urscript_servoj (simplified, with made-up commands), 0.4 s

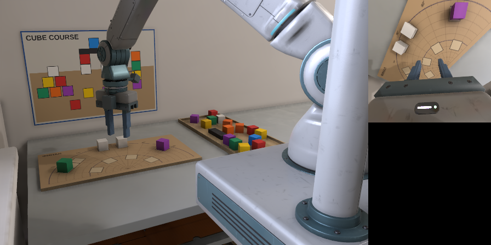R joints -34 47 -10 91 11 43 69, 566 260 89, 0 1 -100, -77 -64 -1, 44. Torso joints 537. Base. Camera -318 469 382, 87 -41 -29, -43 -90 -1
servoj([-0.5960, 0.8150, -0.1809, 1.5815, 0.1989, 0.7558, 1.2001])
rq_move(153)
set_torso([0.537])
set_base([0.000, 0.000, 0.0000])

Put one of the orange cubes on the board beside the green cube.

servoj([-0.4529, 0.7800, -0.2093, 1.6861, 0.2326, 0.6957, 1.1421])
set_base([0.000, 0.000, 0.0001])
